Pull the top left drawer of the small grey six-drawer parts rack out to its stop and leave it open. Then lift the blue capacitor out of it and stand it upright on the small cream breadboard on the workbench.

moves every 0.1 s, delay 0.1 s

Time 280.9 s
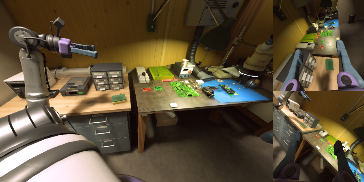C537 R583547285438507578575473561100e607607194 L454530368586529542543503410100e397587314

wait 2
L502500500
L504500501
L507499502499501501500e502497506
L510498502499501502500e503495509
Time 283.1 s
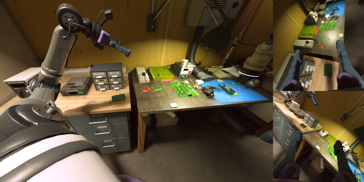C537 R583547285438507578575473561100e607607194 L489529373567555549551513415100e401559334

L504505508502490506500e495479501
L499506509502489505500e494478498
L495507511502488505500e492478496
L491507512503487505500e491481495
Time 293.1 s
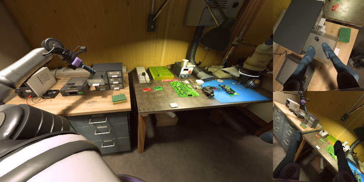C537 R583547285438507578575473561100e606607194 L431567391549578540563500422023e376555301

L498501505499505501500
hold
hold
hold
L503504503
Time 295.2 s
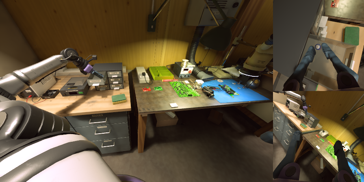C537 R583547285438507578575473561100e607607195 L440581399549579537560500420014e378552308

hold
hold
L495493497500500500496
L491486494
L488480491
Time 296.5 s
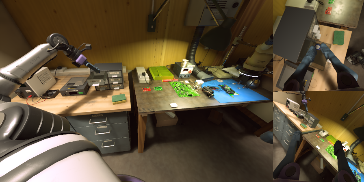C537 R583547285438507578575473561100e606607195 L446564386549579537560500420014e378553306

L552501486500500500500
L551504486
L551506486
L551508486500499499500
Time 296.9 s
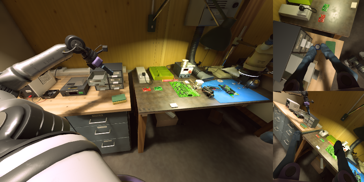C537 R583547285438507578575473561100e606607195 L469565380549579537560501420014e382548314

L550510486
L549513485
L549516486
L548517486
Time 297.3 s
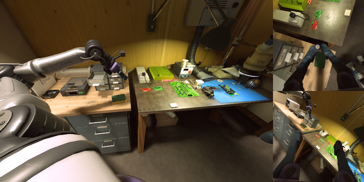C537 R583547285438507578575473561100e606607195 L491571374548579538561500421014e390543326

L548518487
L547519487e535490530
L547520487e537489529
L546521487500499500500
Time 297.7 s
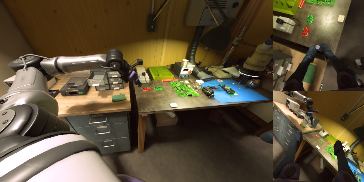C537 R583547285438507578575473561100e607607195 L512579367549579537561500420014e405538340

L546522487
L546523487
L546523487
L546523487
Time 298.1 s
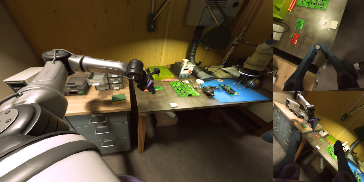C537 R583547285438507578575473561100e607607195 L533589361548579538561500421014e427537351

L545523487e551504513
L543522488500499499500
L539520489
L529515492
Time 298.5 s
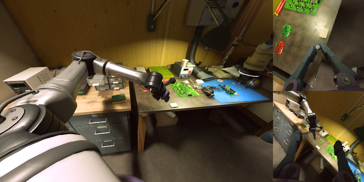C537 R583547285438507578575473561100e607607195 L552599356548579538562500422014e449541355

L518509496
L508504498
L503502499
hold
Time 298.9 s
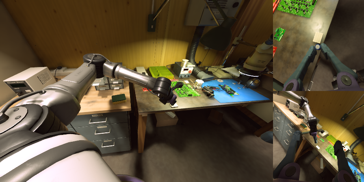C537 R583547285438507578575473561100e607607195 L557602354548579538562500422014e455542355

hold
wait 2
L505502505
L511506510
L516510513
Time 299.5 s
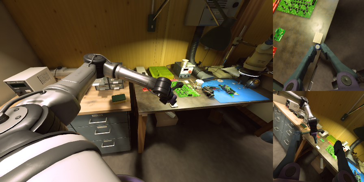C537 R583547285438507578575473561100e607607195 L558603356548579538562500422014e457543355

L519511515e517502499
L516512513e513502499
L510512509
L505512504
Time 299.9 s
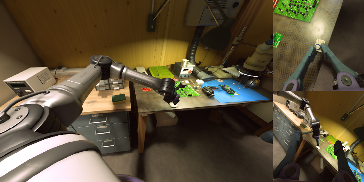C537 R583547285438507578575473561100e607607195 L565608362548579538562500422014e463545354

L502510502
L500507500
L500503500
hold
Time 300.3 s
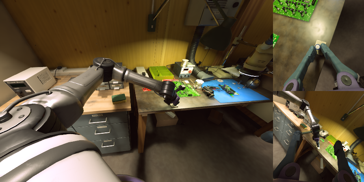C537 R583547285438507578575473561100e607607195 L566612362548579538562500422014e463547354

hold
hold
L500501500
L500502500
L500503500
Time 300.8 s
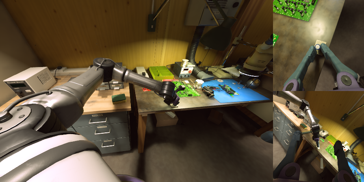C537 R583547285438507578575473561100e607607195 L566612363548579538562500422014e463547354

L500503500
L500503500
L500503500
L500503500
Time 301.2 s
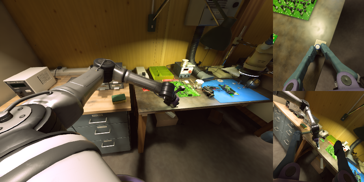C537 R583547285438507578575473561100e607607195 L566613363548579538562500422014e464548354

L500505500
L500500500
hold
hold
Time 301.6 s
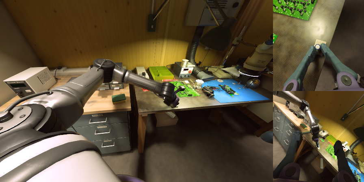C537 R583547285438507578575473561100e607607195 L566613363548579538562500422014e464548354

hold
hold
hold
L500500500500500500526
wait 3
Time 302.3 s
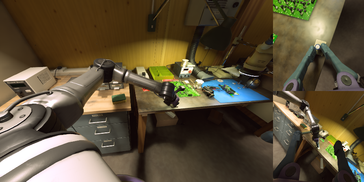C537 R583547285438507578575473561100e607607195 L566613363548579538562500422035e464548354

hold
hold
L499499499
L497493497
L494485495
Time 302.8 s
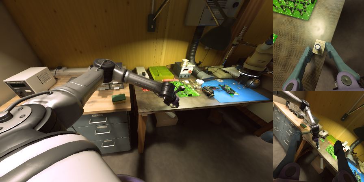C537 R583547285438507578575473561100e607607195 L566613362548579538562500422040e463547354

L492479494
L490476493
L488471490
L486466488e487480500
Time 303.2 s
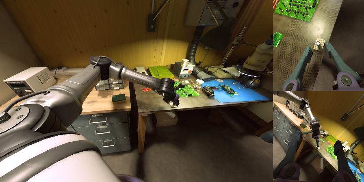C537 R583547285438507578575473561100e607607195 L562603359548579538562500422040e458543355

L485464487
L485465488
L488473491
L493484495
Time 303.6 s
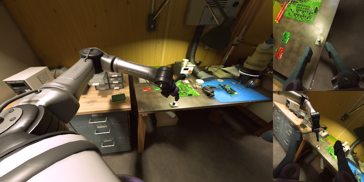C537 R583546285438507578575473561100e607607195 L556587354548579538562500422040e452534354

L497493498
hold
hold
hold
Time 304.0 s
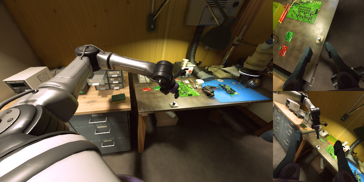C537 R583546285438507578575473561100e607607195 L554584353548579538562500422040e451534354

hold
hold
hold
hold
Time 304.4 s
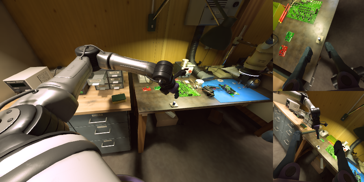C537 R583546285438507578575473561100e607607195 L554584353548579538562500422040e451534354

hold
hold
hold
hold
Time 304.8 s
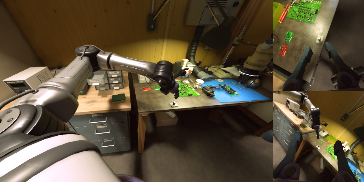C537 R583546285438507578575473561100e607607195 L554584353548579538562500422040e451534354

done
